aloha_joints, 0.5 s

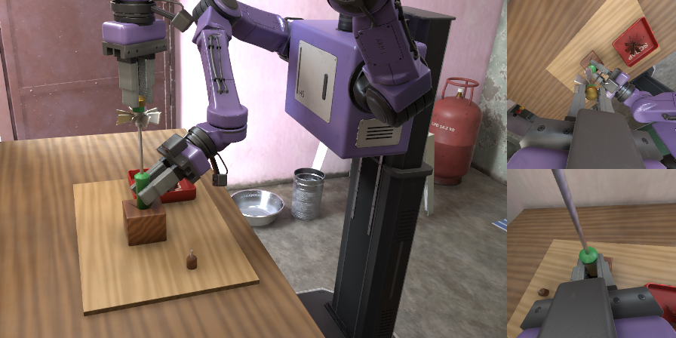R joints 113 -16 59 84 29 65 -88, 548 205 98, 82 28 -50, 33 -94 0, 21. L joints 146 23 38 77 -5 -104 9, 549 205 276, 0 0 -100, -77 -63 0, 24. Torso joints 657. Base. Camera 633 1028 521, -31 -86 -41, -95 31 5
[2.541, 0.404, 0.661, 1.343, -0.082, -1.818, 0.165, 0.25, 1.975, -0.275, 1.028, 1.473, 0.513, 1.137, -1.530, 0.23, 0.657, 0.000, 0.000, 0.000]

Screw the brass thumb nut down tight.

[2.352, 0.557, 1.001, 1.344, -0.259, -2.013, -0.817, 0.00, 1.971, -0.276, 1.026, 1.470, 0.514, 1.135, -1.532, 0.00, 0.658, 0.000, 0.000, 0.000]
